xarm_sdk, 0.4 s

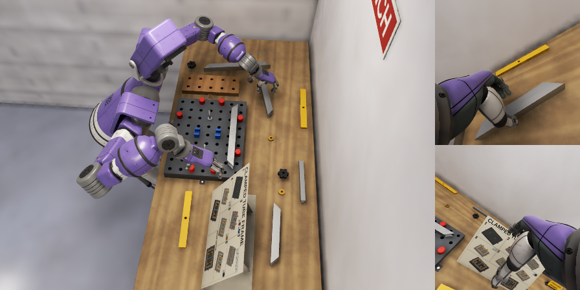R 346 -381 367, 0 0 -100, 100 0 0, 96, tips 15 -12 123, 21 106 124, 4 106 125, -13 107 122. L 573 288 60, -1 0 -100, -98 -20 1, 51, tips 15 -13 124, 24 -79 125, 6 -80 126, -10 -41 66. Base. Camera 491 -1074 1529, -8 56 -82, 99 10 -2
right.set_servo_cartesian([346.4, -381.3, 366.8, -179.8, 0.0, 90.1])
right.set_gripper_position(850)
right.move_thumb(14.9, -12.0, 123.1)
right.move_index(21.1, 105.7, 124.2)
right.move_middle(4.0, 106.3, 125.3)
right.move_ring(-12.5, 106.7, 121.6)
left.set_servo_cartesian([572.6, 288.5, 59.6, 179.5, 0.3, -78.3])
left.set_gripper_position(454)
left.move_thumb(15.2, -13.3, 124.4)
left.move_index(24.2, -79.2, 125.1)
left.move_middle(5.9, -80.0, 125.5)
left.move_ring(-9.7, -40.6, 66.0)
base.move(0.0, 0.0, 0.0)

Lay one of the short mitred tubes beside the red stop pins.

right.set_servo_cartesian([346.3, -381.4, 366.8, -179.8, 0.0, 90.1])
left.set_servo_cartesian([574.1, 290.7, 52.9, 179.7, 0.2, -77.9])
left.set_gripper_position(450)
left.move_thumb(15.3, -13.4, 124.4)
left.move_index(24.3, -78.6, 125.1)
left.move_ring(-9.7, -40.6, 66.1)
